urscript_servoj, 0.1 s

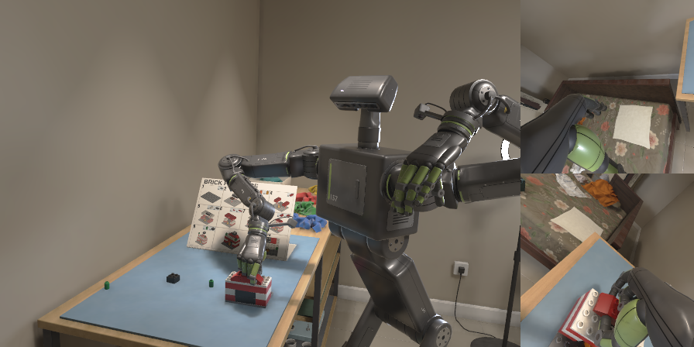R joints 80 52 -111 134 32 -49 57, 341 -89 877, 2 0 -100, 69 73 1, 16, tips 16 26 105, 17 68 107, 7 45 63, -10 43 57, -22 41 52. L joints 60 118 -21 123 115 -80 21, 275 404 1228, 0 0 -100, -100 0 0, 96, tips 15 12 123, 21 -106 124, 4 -106 125, -13 -107 122, -28 -104 102. Torso joints 444. Base. Camera 909 902 1410, -49 -85 -18, -87 50 3
servoj([1.3897, 0.8989, -1.9336, 2.3434, 0.5584, -0.8617, 0.9862]) # right
rq_move(213) # right
set_thumb([0.016, 0.026, 0.105]) # right
set_index([0.017, 0.068, 0.107]) # right
set_middle([0.007, 0.045, 0.063]) # right
set_ring([-0.010, 0.043, 0.057]) # right
set_little([-0.022, 0.041, 0.052]) # right
servoj([1.0516, 2.0657, -0.3629, 2.1552, 2.0000, -1.3973, 0.3583]) # left
rq_move(0) # left
set_thumb([0.015, 0.012, 0.123]) # left
set_index([0.021, -0.106, 0.124]) # left
set_middle([0.004, -0.106, 0.125]) # left
set_ring([-0.013, -0.107, 0.122]) # left
set_little([-0.028, -0.104, 0.102]) # left
set_torso([0.444])
set_base([0.000, 0.000, 0.0000])

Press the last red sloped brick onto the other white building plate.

servoj([1.3701, 0.8971, -1.9432, 2.3304, 0.5422, -0.8558, 0.9885]) # right
rq_move(253) # right
set_thumb([0.017, 0.038, 0.101]) # right
set_index([0.020, 0.053, 0.101]) # right
set_middle([0.007, 0.045, 0.062]) # right
set_ring([-0.010, 0.043, 0.056]) # right
set_little([-0.021, 0.041, 0.051]) # right
servoj([1.0470, 2.0642, -0.3575, 2.1533, 1.9998, -1.3987, 0.3595]) # left
set_base([0.000, 0.000, 0.0001])
